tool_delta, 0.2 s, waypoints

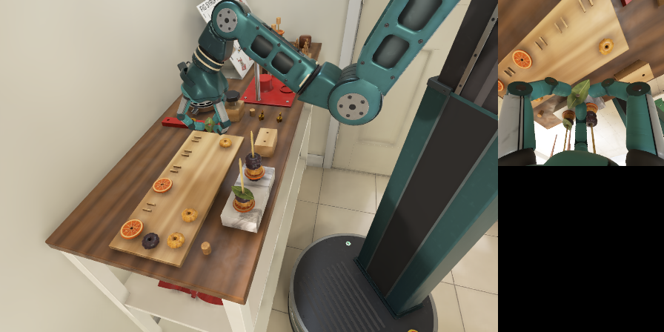R -113 384 545, -1 100 1, 99 1 15, 28, tips 0 -25 136, 18 10 136, -18 10 136. Base. Camera 1356, -5 69 73, 100 7 0

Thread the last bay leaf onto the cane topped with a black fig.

R461518473499499482486t500502499i497498499m502498499 B500500500
